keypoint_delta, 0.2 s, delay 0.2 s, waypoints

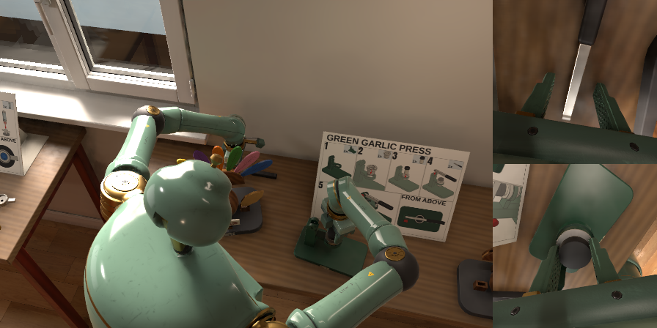R 215 1236 704, 1 100 1, 36 0 -93, 36. L -77 1332 1025, 1 100 0, -23 0 -97, 50. Base. Camera 1350, -3 79 62, 100 3 0

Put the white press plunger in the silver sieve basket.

R500500501503500489497500508 L500500501500500500501499500 B500501500
